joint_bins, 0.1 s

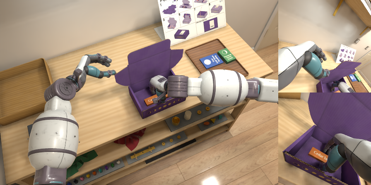R joints 68 20 -71 94 20 -78 67, 727 75 826, 0 1 -100, 100 3 0, 48, tips 21 23 153, 30 92 155, 6 92 154. L joints 63 53 -43 85 107 -41 24, 817 260 1050, -1 -86 -50, -100 0 2, 40, tips 21 -28 153, 30 -88 155, 6 -88 155. Torso joints 514. Base. Camera 187 352 1808, 51 -17 -84, -39 -92 -5

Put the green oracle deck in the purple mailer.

129 128 129 129 129 127 128 107 128 128 129 128 128 128 128 129 128 128 128 128 128 128 128 128 84 128 128 128 128 128 128 128 128 128 128 128 128 128
